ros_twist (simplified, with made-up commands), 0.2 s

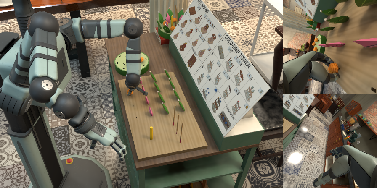R 444 -331 438, 0 0 -100, 100 0 0, 81, tips 13 -10 103, 18 89 104, 3 90 105, -11 90 102. L 315 336 49, -34 0 -94, 1 -100 0, 28, tips 13 -19 105, 20 -60 105, 6 -59 106, -8 -34 54. Base. Camera 695 -876 1214, -19 71 -68, 97 24 -2

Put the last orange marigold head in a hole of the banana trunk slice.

right_twist: {linear: {x: 0.000, y: -0.002, z: -0.001}, angular: {x: 0.00, y: 0.00, z: 0.00}}
right_gripper: {position: 0.081}
right_thumb: {thumb_x: 0.000, thumb_y: 0.000, thumb_z: 0.000}
right_index: {index_x: 0.000, index_y: 0.000, index_z: 0.000}
right_middle: {middle_x: 0.000, middle_y: 0.000, middle_z: 0.000}
right_ring: {ring_x: 0.000, ring_y: 0.000, ring_z: 0.000}
left_twist: {linear: {x: -0.027, y: 0.067, z: 0.102}, angular: {x: 0.00, y: 0.00, z: 0.00}}
left_gripper: {position: 0.013}
left_thumb: {thumb_x: 0.000, thumb_y: 0.000, thumb_z: 0.000}
left_index: {index_x: 0.000, index_y: 0.000, index_z: 0.000}
left_middle: {middle_x: 0.000, middle_y: 0.000, middle_z: 0.000}
left_ring: {ring_x: 0.000, ring_y: 0.000, ring_z: 0.000}
cmd_vel: {linear: {x: 0.000, y: 0.000}, angular: {z: 0.00}}
